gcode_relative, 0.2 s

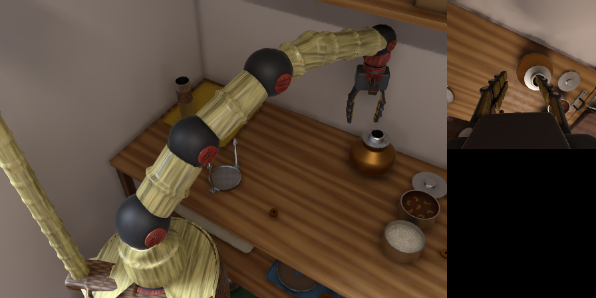R 604 -541 202, 0 0 -100, 0 -100 0, 69. Base. Camera -484 -343 1141, 68 17 -72, 18 -98 -7

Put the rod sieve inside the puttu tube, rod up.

G91 G1 X18.2 Y41.3 Z8.3 A0.0 B0.0 C0.0 S36.2
